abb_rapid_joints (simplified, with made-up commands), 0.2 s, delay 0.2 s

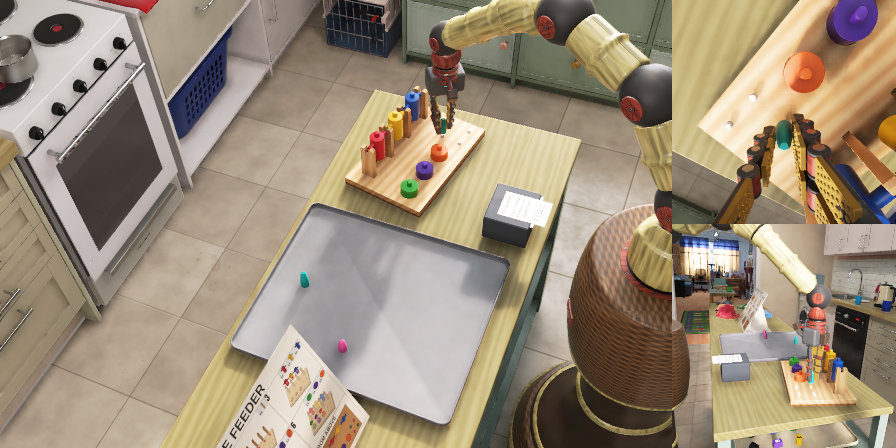R joints 51 39 28 66 0 47 26, 474 -543 77, 0 0 -100, 97 23 0, 18. Torso joints 249. Base. Camera 557 1012 1580, 9 -63 -77, -100 -6 -7
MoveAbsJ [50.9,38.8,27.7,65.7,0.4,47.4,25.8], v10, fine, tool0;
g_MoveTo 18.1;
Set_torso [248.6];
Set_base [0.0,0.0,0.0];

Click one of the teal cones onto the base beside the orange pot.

MoveAbsJ [50.9,39.7,28.2,65.5,0.4,46.2,25.7], v30, fine, tool0;
g_MoveTo 9.5;
Set_base [-0.1,-0.2,0.0];
